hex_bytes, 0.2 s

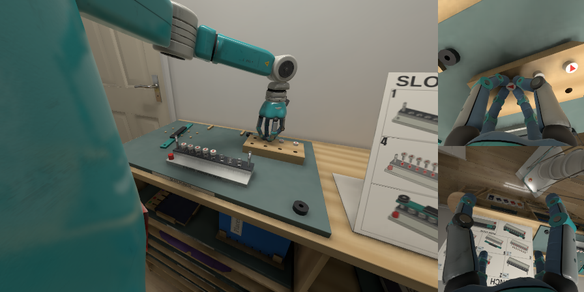R 348 -45 -52, 0 100 0, -57 0 82, 126, tips 0 -73 123, 72 0 123, 0 72 123, -72 0 123. L 175 215 472, 0 100 1, 100 0 -1, 13, tips 0 13 123, 13 0 123, 0 -13 123, -13 0 123. Base. Head 55 28. Camera 272, 0 47 88, 100 0 0

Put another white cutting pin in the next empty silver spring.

800800800800800800000800800800800800800800800800800800800800800800800800800FFF8007E07EC7CA8007E280082C7E583E8007E2800800800800800
